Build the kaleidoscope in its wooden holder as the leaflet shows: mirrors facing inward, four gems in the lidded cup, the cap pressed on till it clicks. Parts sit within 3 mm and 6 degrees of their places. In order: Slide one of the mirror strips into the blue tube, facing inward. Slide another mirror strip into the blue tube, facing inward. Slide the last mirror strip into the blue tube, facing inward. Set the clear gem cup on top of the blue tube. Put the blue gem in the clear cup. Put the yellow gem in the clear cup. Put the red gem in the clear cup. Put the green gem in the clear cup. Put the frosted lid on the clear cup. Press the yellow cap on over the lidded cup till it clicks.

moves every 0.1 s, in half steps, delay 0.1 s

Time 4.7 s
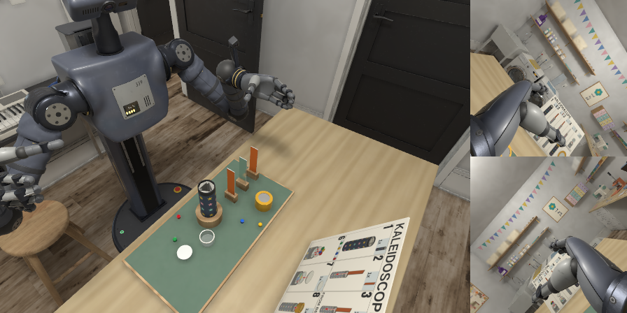C545 R419579324598492520518480404096t515488623i521606624m504606625r487607622l472604602e336662350 L520598402505495400400500495096t515512623i521394624m504394625r487393622l472396602e501670489

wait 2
R504498506501496498500
R507494514504492495500
R512490520505486493500
R517486528506480491500
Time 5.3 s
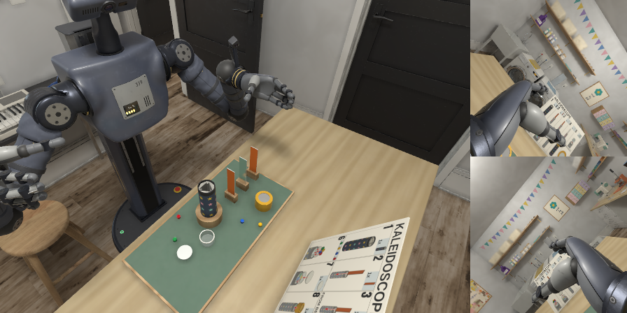C545 R420579325597490522520481404096t515488623i521606624m504606625r487607622l472604602e337663349 L520598402505495400400500495096t515512623i521394624m504394625r487393622l472396602e501670489

R520484536509474488500e507496492
R520480542514470486500e507496492
R519474549517464483500e513496490
R517470554518460481500e516496487
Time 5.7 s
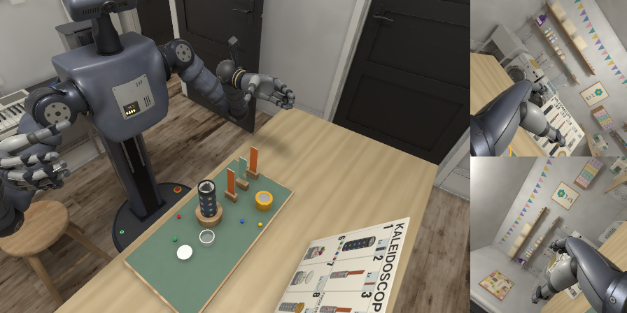C545 R424575334590480539537486408096t515488623i521606624m504606625r487607622l472604602e339662348 L520598402505495400400500495096t515512623i521394624m504394625r487393622l472396602e501670489

R514466557523456481500e517494485
R511462558527450481500e519492486
R505460558532446480500e521492485
R500456554537444482500e524492484
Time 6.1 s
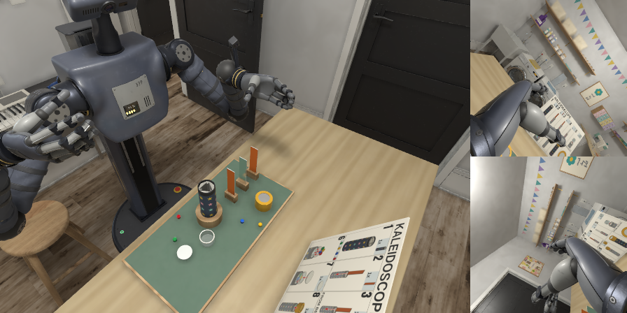C545 R426566347568459561565493424096t515488623i521606624m504606625r487607622l472604602e343660345 L520598402505495400400500495096t515512623i521394624m504394625r487393622l472396602e501670489

R496454548541440484500e524490482
R493452538545438484500e524488482
R493452527550438488500e527488481
R496454516554436494500e527486481
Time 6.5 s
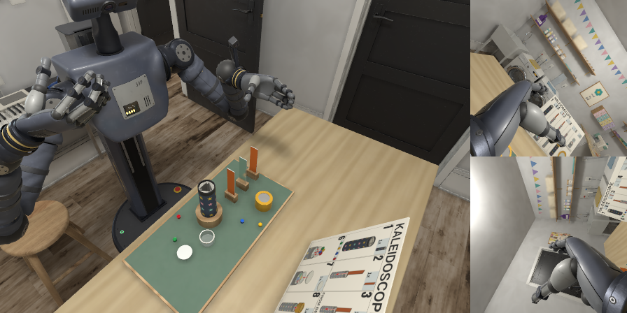C545 R424555358530432566592502460096t515488623i521606624m504606625r487607622l472604602e348658341 L520598402505495400400500495096t515512623i521394624m504394625r487393622l472396602e501670489

R502458505559434498500e527484481
R511462494562434501500e527482481
R522468483564436506500e524480482
R536476474568438514500e524476482
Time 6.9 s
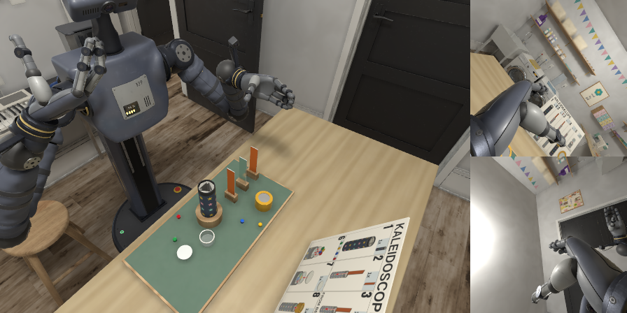C545 R423544359501407537599506512096t515488623i521606624m504606625r487607622l472604602e354654336 L520598402505495400400500495096t515512623i521394624m504394625r487393622l472396602e501670489

R554484468570438519500e530474480
R569496467570440524500
R583510470569444532500
R593526477569448538500
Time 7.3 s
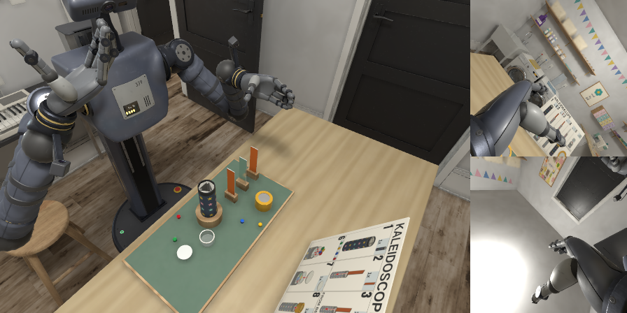C545 R435540350510402486581500558096t515488623i521606624m504606625r487607622l472604602e361649332 L520598402505495400400500495096t515512623i521394624m504394625r487393622l472396602e501670489

R600542488567452542500e524468482
R601558499563454547500e527470485
R604570509561458552500e526464484
R601576517559466558500e529456481
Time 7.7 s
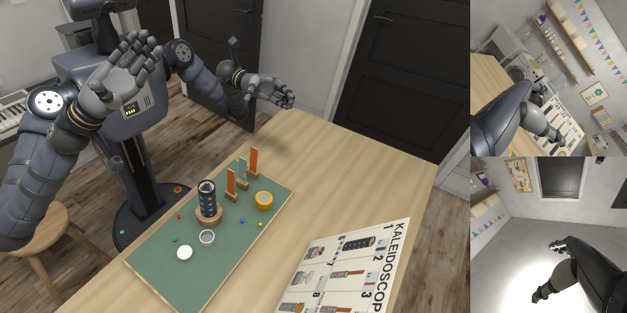C545 R459550346551429452556485581096t515488623i521606624m504606625r487607622l472604602e367642328 L520598402505495400400500495096t515512623i521394624m504394625r487393622l472396602e501670489

R591580525554472560500
R580586532549476560500
R564588538542480562500
R548590543537484564500e526442489
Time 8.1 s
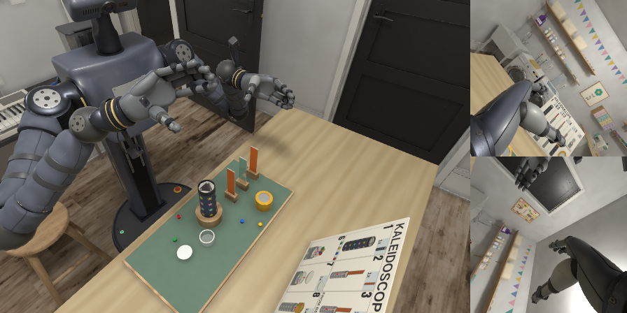C545 R481571351583482447547473584096t515488623i521606624m504606625r487607622l472604602e375632325 L520598402505495400400500495096t515512623i521394624m504394625r487393622l472396602e501670489

R531588542531488562500e524442493
R516584541526490558500e519446495
R503578536523494556500e520450497
R492570531520496553500e520454499
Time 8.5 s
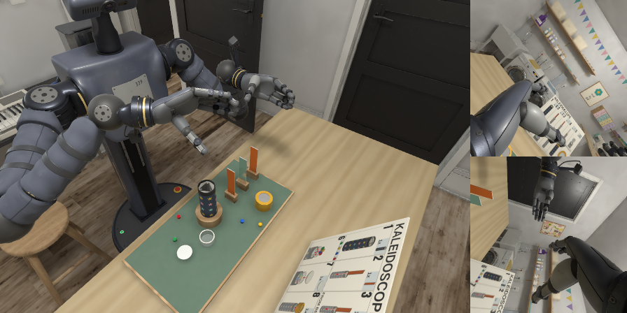C545 R489593360584534457552476582096t515488623i521606624m504606625r487607622l472604602e380621323 L520598402505495400400500495096t515512623i521394624m504394625r487393622l472396602e501670490

R484562528517498550500e517456500
R480552524512500546500e513462499
R477544519510500539500e511468500
R476536516508500533500e507470503
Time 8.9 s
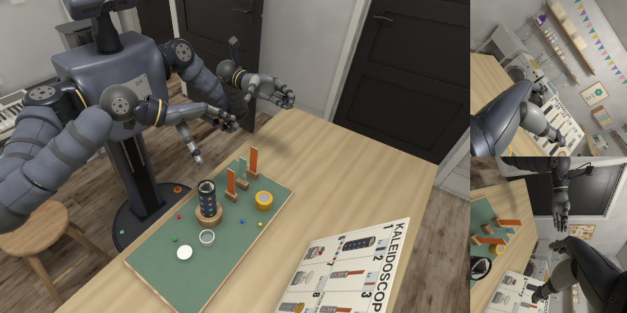C545 R485608367564568464558488581096t515488623i521606624m504606625r487607622l472604602e383611323 L520598402505495400400500495096t515512623i521394624m504394625r487393622l472396602e501670490

R478526511506500528500e504470501
R482520508504502523500
R484514507504502517500
R490510504502500512500
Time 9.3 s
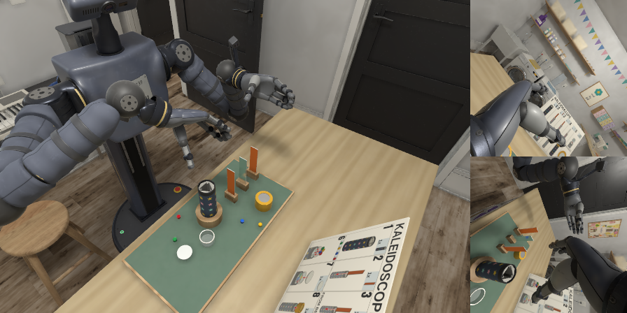C545 R480615369547582467560498580096t515488623i521606624m504606625r487607622l472604602e385606323 L520598402505495400400500495096t515512623i521394624m504394625r487393622l472396602e501670489

R496504500
hold
R500500500
hold
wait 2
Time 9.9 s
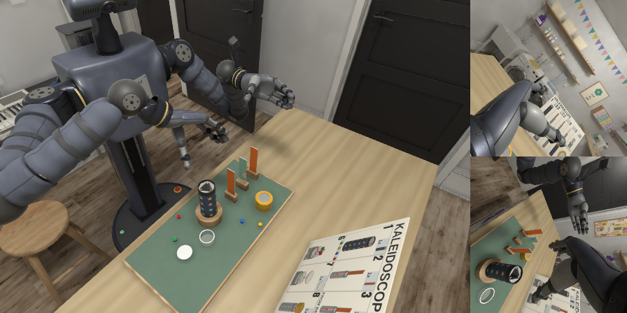C545 R478617370543585468560500580096t515488623i521606624m504606625r487607622l472604602e385605323 L520598402505495400400500495096t515512623i521394624m504394625r487393622l472396602e501670489

Ri501500500r500494501l500499501
Ri502500500m501500500r500467498l502482507
Rm502500500r502438474l505451500
Ri502500500r502444453l507437474
Rr503468451l505455454
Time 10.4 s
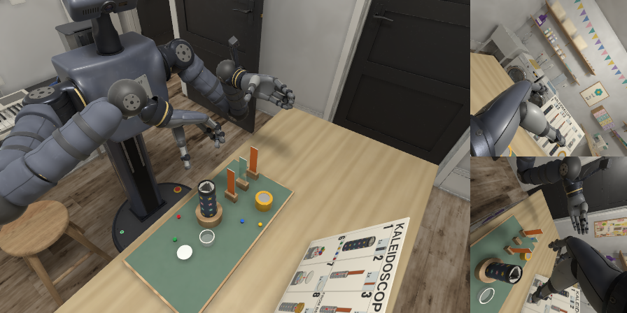C545 R478617370543585468560500580096t515488623i523605624m505606625r487557610l474570608e385605323 L520598402505495400400500495096t515512623i521394624m504394625r487393622l472396602e501670489

Rr502492471l503483458
Rr500499490
Rl501500496
R507506505t500507501i500490501m500492500r500501496l501500498 L501500503503502497500
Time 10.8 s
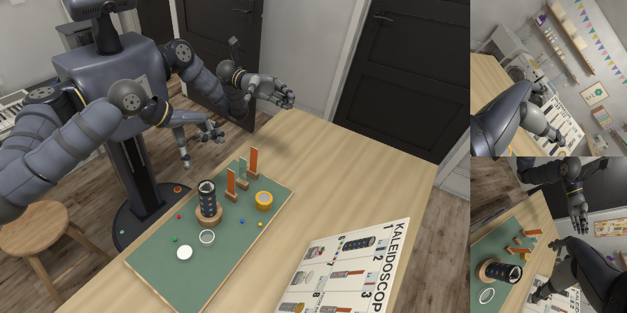C545 R478617370543585468560500580096t515488623i524605624m506606625r490540570l478539561e385605323 L520598402505495400400500495096t515512623i521394624m504394625r487393622l472396602e501670489

R521520513t500512501i500485501m500488500 L506498507507506492500
R538538524t500512501i500486500m500488500l500501498 L513498510514508486500
R552552531t500513500i500489500m500488500r500500499e549512513 L518500514520512482500
R556560533t500513500i500488500m500488500 L519500516521514478500e528454571
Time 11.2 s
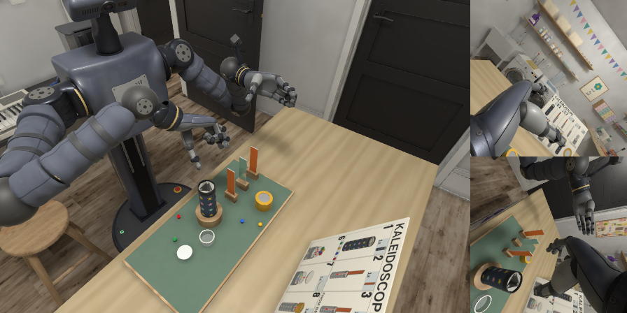C545 R484623374542585468560500580077t515500624i524590625m506594625r490540567l479539560e390607324 L522598403500503400400508500096t515512623i521394624m504394625r487393622l472396602e504667495

R548562530500502500500t500513500i500487500m500488500 L519498518522514477500
R535556525t500513500i500488500m500488500 L515496517524516477500
R520544514t500511500i500488500m500488500 L516498515524516477500
R509528506t500510500i500488500m501488500 L518498514524516477500
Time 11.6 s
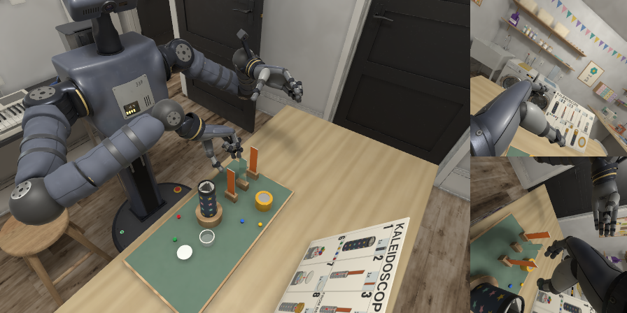C545 R494636380542585468561500579047t515515624i524575625m506579625r490540566l479539560e400612327 L526599407491522403404523515096t515512623i521394624m504394625r487393622l472396602e509656510

R502516501t500509500i500495500m501488500 L516500513525516475500
R500506500t500509500i500496500m500495500 L516500515523514475500
Rt500503500m500495500 L516498515522514477500
Rt500503500 L516500513524516477500
